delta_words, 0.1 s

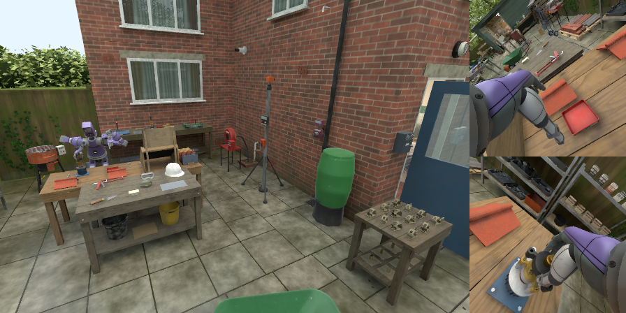R -2107 1102 2917, -1 100 0, -83 -1 -56, 49, tips 15 13 125, 24 77 126, 6 77 125, -10 42 57. L -1757 999 3094, 0 100 0, -42 0 91, 72, tips 15 12 123, 15 -106 124, 6 -44 74, -10 -40 66. Base. Camera 2097, 0 34 94, 100 -1 0

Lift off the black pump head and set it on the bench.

R left 4 up 3 near 2 close 15t501520497i499489498m500488497r500500500 L right 0t500500500i500500500m500500500r500500500 B500500500
